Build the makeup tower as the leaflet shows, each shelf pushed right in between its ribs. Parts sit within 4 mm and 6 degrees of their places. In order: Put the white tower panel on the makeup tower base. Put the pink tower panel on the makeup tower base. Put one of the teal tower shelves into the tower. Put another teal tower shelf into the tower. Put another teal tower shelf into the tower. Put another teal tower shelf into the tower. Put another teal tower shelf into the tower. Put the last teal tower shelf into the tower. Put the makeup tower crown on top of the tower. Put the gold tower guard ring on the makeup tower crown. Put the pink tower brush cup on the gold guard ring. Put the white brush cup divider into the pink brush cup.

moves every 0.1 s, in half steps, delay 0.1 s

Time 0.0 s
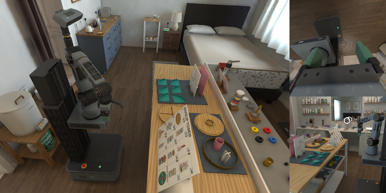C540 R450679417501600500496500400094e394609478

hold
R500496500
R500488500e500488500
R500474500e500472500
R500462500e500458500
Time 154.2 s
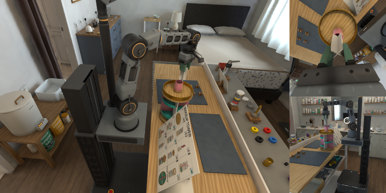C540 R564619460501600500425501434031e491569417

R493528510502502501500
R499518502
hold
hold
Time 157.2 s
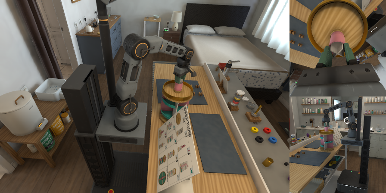C540 R563643462500600501424501435041e493570418

hold
R500498500
R500484500
R501466498
R495450497
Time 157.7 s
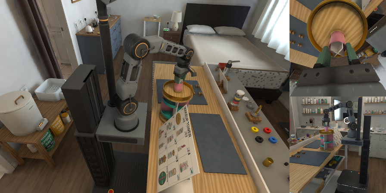C540 R563641462500600501424501435045e493570418

R488448492
R471464483
R454484472
R434496459
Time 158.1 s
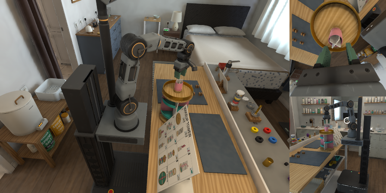C540 R559632459500600501424501435045e486568414

R419498451
R414498448
R421498453
R439498462499500502500
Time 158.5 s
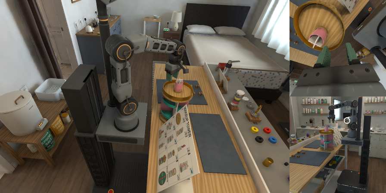C540 R545632451501600501424501435045e473568406

R457500474
R478500486
R493500496
hold
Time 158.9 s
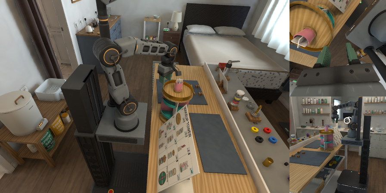C540 R535632444500600501424501435045e463570400

hold
hold
hold
hold
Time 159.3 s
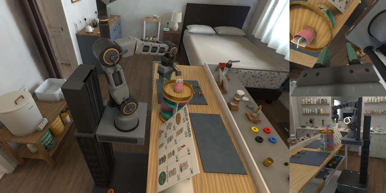C540 R535632445500600501424501435045e464569400

hold
hold
hold
hold
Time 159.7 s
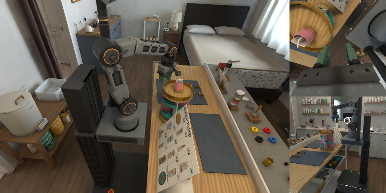C540 R535632445500600501424501435045e464569401

hold
